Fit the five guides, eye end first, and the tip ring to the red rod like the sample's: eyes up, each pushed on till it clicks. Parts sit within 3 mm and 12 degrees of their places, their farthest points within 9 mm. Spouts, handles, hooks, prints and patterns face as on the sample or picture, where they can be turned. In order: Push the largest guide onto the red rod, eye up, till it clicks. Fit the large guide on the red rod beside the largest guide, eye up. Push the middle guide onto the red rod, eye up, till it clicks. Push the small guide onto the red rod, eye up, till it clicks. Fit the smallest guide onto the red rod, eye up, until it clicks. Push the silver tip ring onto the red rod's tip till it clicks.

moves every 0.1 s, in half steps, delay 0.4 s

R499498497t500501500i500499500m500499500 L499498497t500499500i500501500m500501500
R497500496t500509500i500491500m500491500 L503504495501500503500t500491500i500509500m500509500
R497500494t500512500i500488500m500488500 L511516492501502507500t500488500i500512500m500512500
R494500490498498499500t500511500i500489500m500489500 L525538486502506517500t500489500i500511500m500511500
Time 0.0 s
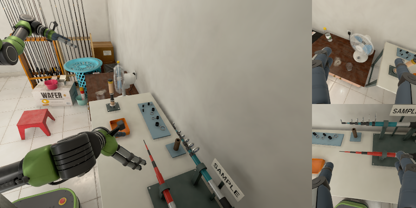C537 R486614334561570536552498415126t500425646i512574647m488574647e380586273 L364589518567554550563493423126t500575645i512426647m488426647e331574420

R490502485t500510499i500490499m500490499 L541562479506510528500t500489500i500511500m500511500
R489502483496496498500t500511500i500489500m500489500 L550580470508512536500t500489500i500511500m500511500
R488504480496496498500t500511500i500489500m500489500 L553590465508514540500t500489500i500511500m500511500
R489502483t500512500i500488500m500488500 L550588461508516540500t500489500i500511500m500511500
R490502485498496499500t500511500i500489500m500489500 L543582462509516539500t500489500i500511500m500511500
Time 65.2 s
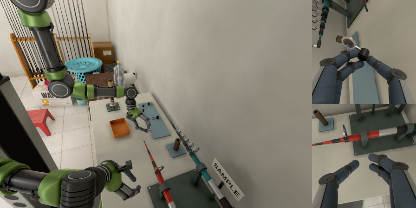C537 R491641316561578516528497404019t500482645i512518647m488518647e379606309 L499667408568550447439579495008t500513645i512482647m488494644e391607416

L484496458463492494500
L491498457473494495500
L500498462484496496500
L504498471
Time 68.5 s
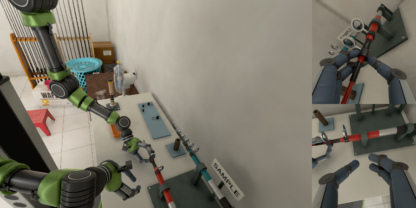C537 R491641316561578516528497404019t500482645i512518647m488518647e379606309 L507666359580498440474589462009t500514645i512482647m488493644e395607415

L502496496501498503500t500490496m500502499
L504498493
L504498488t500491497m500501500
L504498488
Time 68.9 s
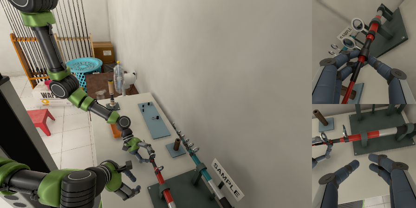C537 R491641316561578516528497404019t500482645i512518647m488518647e379606309 L508665359580498440473588462008t500514645i512483646m488494644e395607415

hold
hold
Lt500493497i500512496m500499500
Lt500494498i500511496m500498501
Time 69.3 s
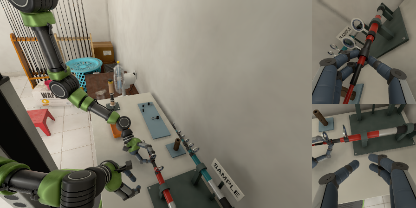C537 R491641316561578516528497404019t500482645i512518647m488518647e379606309 L508665358580499440472588462008t500514645i512483647m488495643e395607415

Lt500495498m500497501
hold
R498500504501500498500
R503506515503498495500 Lt500493497m500501500
R508514532507498488500 Lt500492497i500512496
R516524551509494480500 Lt500491497
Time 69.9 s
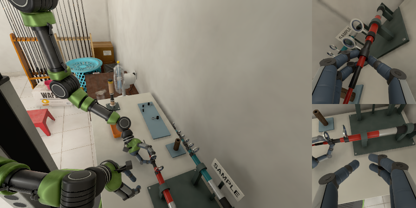C537 R491641316561578516528497404019t500482645i512518647m488518647e379606309 L509665357580499440472588462009t500514645i512483647m488494644e396607415

R523532569511492474500
R525538581512490468500
R527540587515490467500
R528542587515490467500 Lt500493497
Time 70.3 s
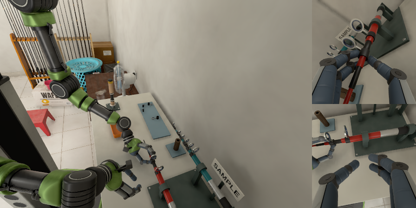C537 R492642317563576517529498404019t500482645i512518647m488518647e378606309 L509665357580499440472588462009t500514645i512483646m488493644e396607415

R529540586515492467500
R529536577513492471500 Lt500494498i500511497m500499500
R527528564510494476500
R526516545 Lt500493498i500512496
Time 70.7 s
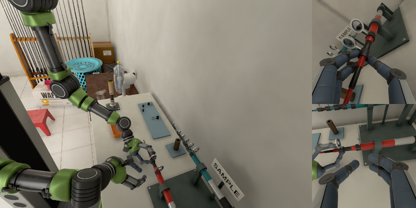C537 R497647329572564525533499406019t500482645i512518647m488518647e376606307 L509665357580499440472588462008t500514645i512483647m488494644e396607415

R523508528
R521502516502498496500
R518500509 Lt500494497i500510496
R514500507 L498498499t500494498i500510497m500499501
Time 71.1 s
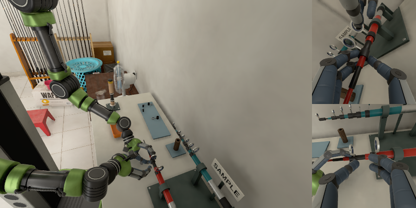C537 R502653342580550532537500407019t500482645i512518647m488518647e379606306 L509665357580499440472588462009t500514645i512483647m488493644e396607415

R512498507 Lt500495498
Lt500494498i500511496m500501500
R502498501t500499501 Lm500500499
R492498498
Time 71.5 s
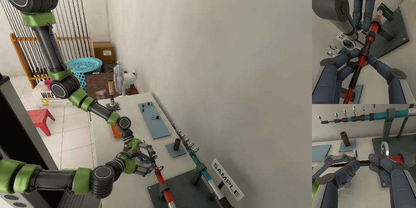C537 R506654346582547534538500408018t500482645i512518647m488518647e383607306 L509665357580499440472588462009t500514645i512483647m488493644e396607415

R483498493 Lt500495498i500510496m500499500
R478498491 Lt500494498i500511496
R478498491
Lt500494498i500510496
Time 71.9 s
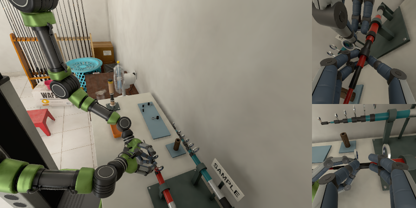C537 R507654347582547534538501408018t500482645i512518647m488518647e385607306 L509665357580500441472588462009t500514645i512483647m488493645e396607415

Lt500493498i500511496m500501500
Lt500492497i500512495m500502499
hold
hold
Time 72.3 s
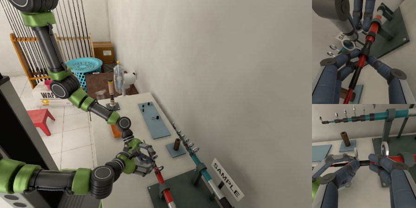C537 R505654345582546534538500408019t500481646i512518647m488518647e382607306 L509665357580499440472588462009t500514645i512483647m488492644e396607415

R502498501 Lt500493498i500511496
R508498502 L496498500t500493497i500512496
R514498503497500501500 Lt500492497
R519498503
R516498504 Lt500493497
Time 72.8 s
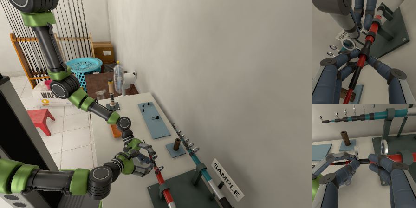C537 R504654345582547534538501408019t500481646i512518647m488518647e381607306 L509665357580499440472588462008t500514645i512483647m488493644e396607415

R513498505 L496498500
R509498505
R505498503
R496498498
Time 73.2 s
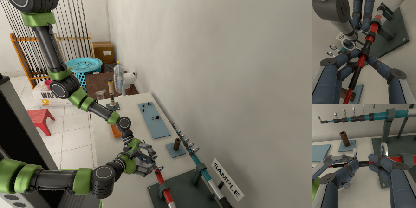C537 R506654345581547534538500408019t500481646i512518647m488518647e383607306 L509665357580499440472588462008t500514645i512483647m488494644e396607415

R488498493t500499500
R480498491
R478498491
hold
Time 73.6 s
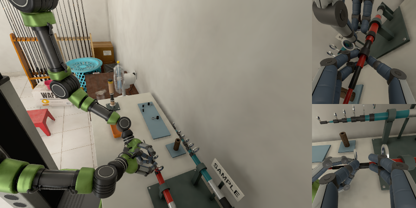C537 R507654346581547534539500408018t500482645i512518647m488518647e385607306 L509665357581500441472588462008t500513644i512482647m488494644e396607415

hold
R494498499
hold
Li500513495
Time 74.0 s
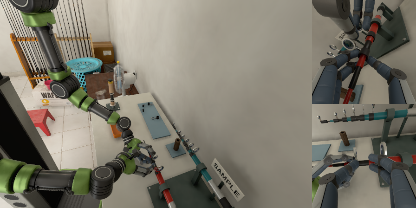C537 R505654345581547534538500408019t500481646i512518647m488518647e383607306 L509665357580500441472588462008t500513645i512483647m488494644e396607415

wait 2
R500496504498500504500t500503500i500497500m500497500
R501492507496500507500t500503499i500497499m500497499
R503484515495500513500t500503500i500497500m500497500 Lt500495498i500512495
R505480521492500519500t500503499i500498499m500498499 Lt500495499m500499501
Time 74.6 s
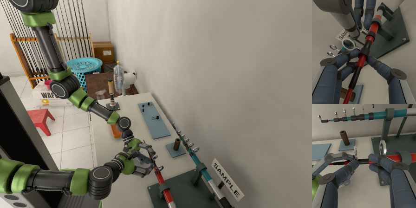C537 R504654344581547533538500408019t500481646i512518647m488518647e382607306 L509665357580499441472588462008t500513645i512483647m488494644e396607415

R506478523491500522500t500501500i500499500m500499500
R507478524491500522500t500502499i500498499m500498499
R509484521492500519500t500500501i500500501m500500501 Li500511496
R511494517495500513500 Li500510496
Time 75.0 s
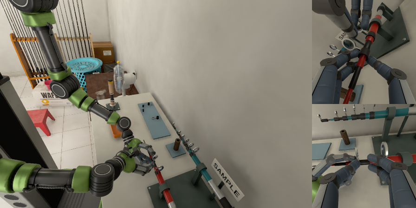C537 R505653346579552533538500408014t500484645i512515646m488515646e382607305 L509665357580499441472588462008t500514645i512483647m488494644e396607415

R513504514498500508500t500499501 Lt500495498m500499500
R515510510 Lt500496498i500509497
R514512507 Li500508497m500498500
R511508506
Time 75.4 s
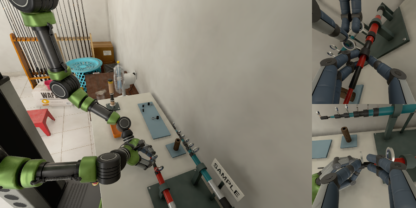C537 R506650350573562530538500408012t500485645i512514646m488514646e386607305 L509665357580499441472588462009t500514645i512483647m488492644e396607415

Lt500494498i500510497m500501500
R502502501
Li500510496
Rt500505500i500495500m500495500 Lt500494498
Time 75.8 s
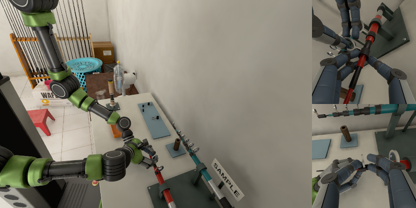C537 R509652351571564529538500408013t500484646i512514647m488514647e390607306 L509665357580499441472588462010t500514645i512483647m488491644e396607415

Rt500506500i500494500m500494500
Ri500494500m500494500
R497498501t500506500i500494500m500493500
Rt500502499i500498499m500498499
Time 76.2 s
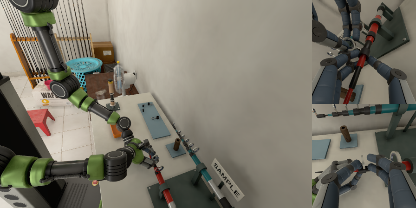C537 R509653351571564530538500408013t500484646i512514647m488514647e391607306 L509665357580499441472588462009t500514645i512483647m488492644e396607415

Rt500504498i500497498m500496498
Rt500507496i500495497m500494496
Rt500508496i500494497m500493496
Ri500495498m500493497
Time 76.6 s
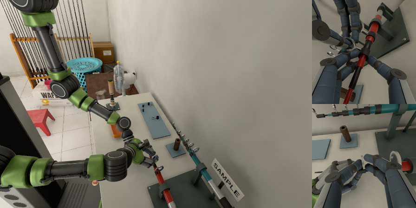C537 R509653351571564530538500408000t500491646i512508647m488508648e391607306 L509665357580499441472588462009t500514645i512483647m488492644e396607415

hold
Rm500494498 Lt500495499i500508498
Lt500498499i500503499
Lt500501500i500499500m500499500
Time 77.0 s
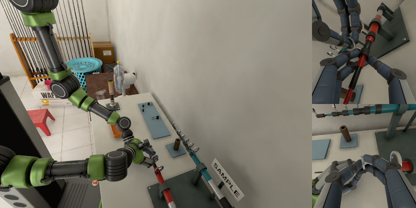C537 R510653352571564529538500408000t500492645i512506645m488507646e391607306 L509665357580499440472588462009t500514645i512483647m488492644e396607415

Lt500502500i500498500m500498500
Lt500503500i500497500m500496500
Lt500504499i500496499m500495500
hold
Lt500503500i500499500m500494501
Li500502500m500494501
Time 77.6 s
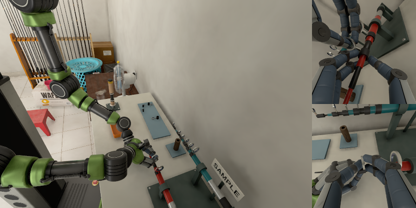C537 R509653352571564529538500408000t500492644i512506646m488507646e391607306 L508665357580499440472588462013t500516645i512481647m488491644e396607415

Lt500502501m500494502
hold
Lm500497501
hold
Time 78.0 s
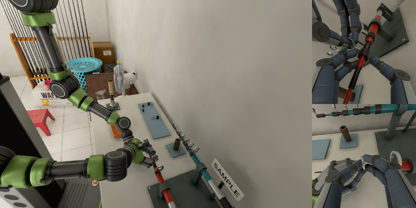C537 R509653351571564529538500408000t500492644i512506646m488507646e391607306 L508665357580499440472588462020t500520645i512478646m488486645e396607415

hold
hold
hold
R496496500
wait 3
L498498499504502497500
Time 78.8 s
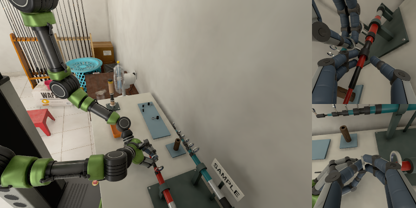C537 R509653351571564529538500408000t500492644i512506646m488507646e391607306 L508665357580499440472588462024t500521646i512480646m488480646e396607415

L498498499506502497500t500496500i500504500m500504500
L498496499510502494500t500495500m500505500
L498496499510502494500t500495500i500505500
L499498497507502495500t500496500i500505500m500504500
L499498497t500496499i500504499m500503499
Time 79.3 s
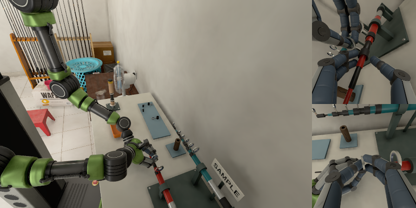C537 R509653351571564529538500408000t500492644i512506646m488507646e391607306 L508665357580499440472588462024t500521646i512480646m488480646e396607415

Rt500506498m500492497 Lt500488495i500510496m500508497
Lt500481490i500517493m500514494
L496498498t500481491
R497496501 Li500519493m500509497
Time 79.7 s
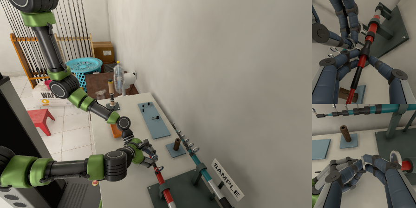C537 R509653351571564529538500408000t500493644i512506646m488508647e391607306 L509665357580500439475591467016t500516646i512481647m488485647e395607415

hold
Lt500485493i500520492m500502499
Lt500486494i500519493m500499500
Lt500488495i500516494
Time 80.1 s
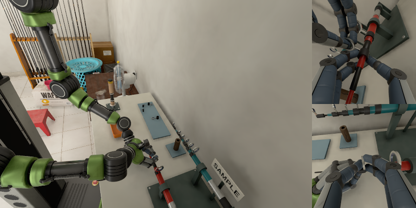C537 R509653351571564529538500408000t500493645i512506646m488507647e391607306 L509665357579500439475591467006t500512644i512482647m488496642e396607415

Lt500489496m500498501
hold
Lt500489496
Lt500490496i500515495
Lt500495498i500507498
Lt500500499i500501500
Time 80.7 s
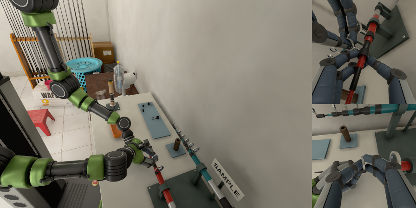C537 R509653351571564529538500408000t500493645i512506646m488507647e391607306 L509665357579500439475591467005t500512644i512482647m488498642e396607415

L494496499501498498500t500501500i500498500m500499500
L495496497503494499500t500502500i500497500m500497500
L495496497505488498500t500502500i500497500m500496500
L493496496505484498500
L492496498505482498500i500498500
L492496498504484497500
L494496499503488499500i500498500m500499500
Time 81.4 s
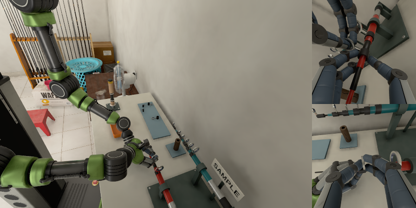C537 R509653351571564529538500408000t500493645i512506646m488507647e391607306 L509665357580500440476591467009t500515645i512480647m488496642e395607415

L494496499501492498500
Li500497500
hold
Lt500502501i500505500m500495504
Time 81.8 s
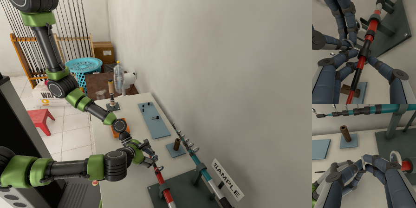C537 R509653351571564529538500408000t500493645i512506646m488507647e391607306 L508665357585501447479592468013t500516645i512479647m488493642e392607416

hold
hold
Li500507499
Lt500491497i500509497m500506498
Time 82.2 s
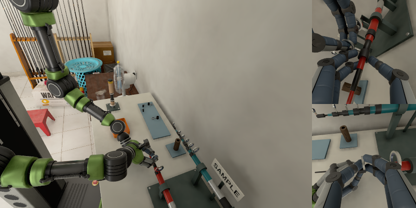C537 R509653351571564529538500408000t500493645i512506646m488507647e391607306 L508665357587501451480593468014t500517645i512479647m488492643e392607416

Lt500483493i500515494m500513495
Lt500477489i500521491m500518492
Lm500513494
Lt500482491m500509496
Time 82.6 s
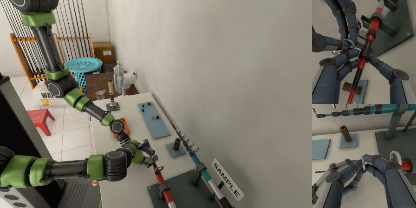C537 R509653351571564529538500408000t500493645i512506646m488507647e391607306 L508664357587501451481593468017t500518645i512481648m488487647e391607416

Lt500483492m500506497
L494496499t500484493i500519493m500506498
hold
Li500518493m500505498
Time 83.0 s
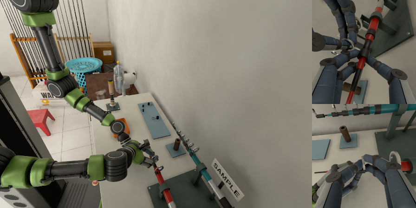C537 R510653351571564529538500408000t500493645i512507646m488507647e391607306 L509665357587501451481593468006t500513643i512482647m488496643e392607416

Lt500485494
Lt500486494i500517493m500504498
Lt500487495i500516494
Lt500488495i500515494m500503499
hold
Li500514495m500502499
Lt500489496
Rt500503498m500494497 Lm500502499
Rt500501499i500498499m500498499
Rt500499500i500501500m500501500 Li500513495
Rt500498500i500502500m500502500 Lt500490496m500501499
Rt500497500i500504500m500503500
Rt500496500i500504500m500504500 Lt500491496i500512495
Rt500492500i500509500m500509499
Rt500492501m500507500
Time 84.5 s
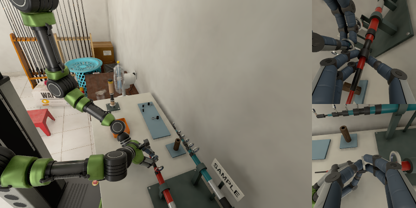C537 R509652351571564530538500408000t500492645i512508646m488508647e391607306 L509665357587501451480593468007t500513644i512482647m488495644e392607416

Lt500489495i500513495m500503499
Rt500494501 Lt500487494i500515494m500504498
Rt500494501 Lt500486494m500505498
Rt500494501
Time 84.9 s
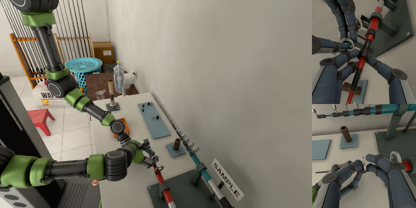C537 R509652352571564530538500408010t500487645i512514646m488514646e391607306 L508665357587501451481593468008t500514644i512482647m488495644e392607416

Rt500494502
R493498501t500493502 Lm500504498
R489496499499500502500
R480490494
R472482489t500495501
R462476478499500502500
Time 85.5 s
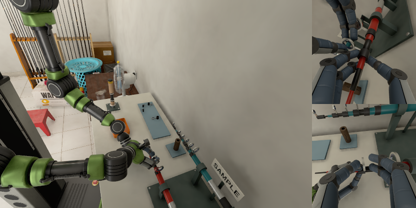C537 R510652351571564529538500408017t500484645i512518646m488517647e391607306 L508665357587501451481593467007t500513644i512482647m488495644e392607416

R460472465498502504500
R459472444496504507500t500502500
R462474430495506509500t500504499 L496496500501502498500
R463476417493508512500 L496498498500504496500
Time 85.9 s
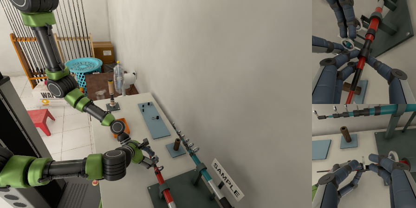C537 R508651351571564529538500407021t500479646i512518646m488517647e390607306 L508665357587501451481593468007t500513644i512482647m488495644e392607416

R465478413493508512500 L497498496499508493500
R465480409493508514500 L499498497499512488500
R465480409491510513500 L500498496499514488500
R465480411493510514500 L504498493499512488500
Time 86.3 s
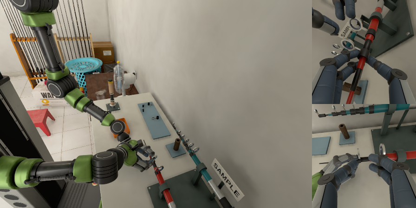C537 R502647344569567527536500407022t500479646i512518646m488517647e383607305 L509665357587501450481593468007t500513644i512482647m488495644e392607416

R467482417493508512500 L504498488499510488500
R473486431494506511500 L506498480
R480488449 L509496475t500488495i500517494m500502500
R486494470497504505500 L508496472
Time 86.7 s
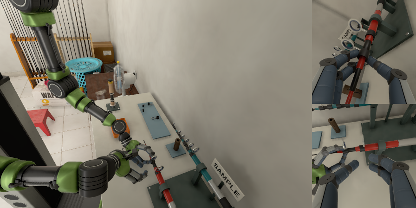C537 R496644329565572522533499405020t500481645i512518646m488517647e379606307 L509665357584497446483594469007t500513644i512482647m488496644e394607416

R492496485 L506496476
L502496483
Lt500490496i500516494m500500499
Li500515495m500499500
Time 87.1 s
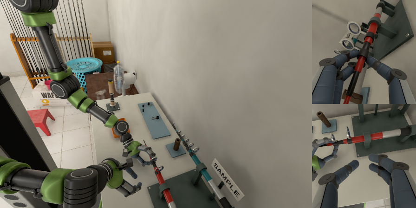C537 R492641318562577517529498404020t500481645i512518646m488517647e378606309 L510665355582493443487594469006t500512643i512481647m488497643e397607415

Lt500491497
Lt500491496i500516494
L498494495t500490496m500501500
hold
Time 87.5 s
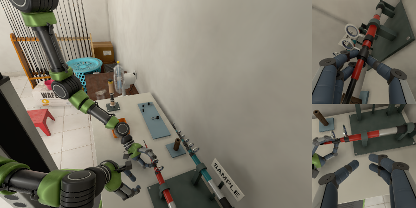C537 R491641316561578516528498404020t500481645i512518646m488517647e378606309 L511665352582493443487594469006t500512643i512481647m488497644e398607414

hold
L499494493498502499500
L502496488496502500500t500491497i500515495m500499500
L505496478493502501500
